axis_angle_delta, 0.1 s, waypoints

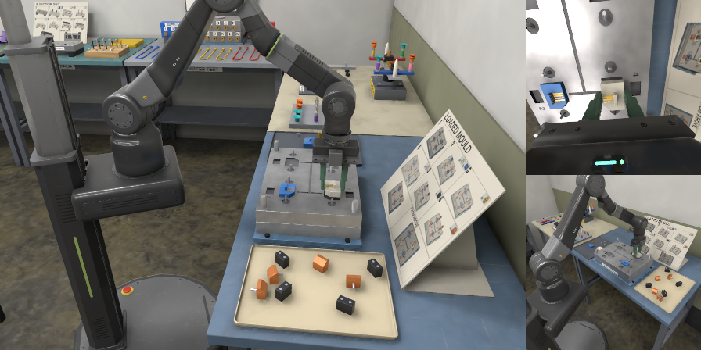R 535 -328 115, 0 1 -100, 92 -40 0, 39. Base. Camera 104 -1207 687, 23 84 -49, 96 -28 -2

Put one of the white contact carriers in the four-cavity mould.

position: 0.0 0.1 -0.4; rotation: -0.25 -0.13 -0.96 0.9; gripper: 2.8
base: 0.0 0.0 0.0
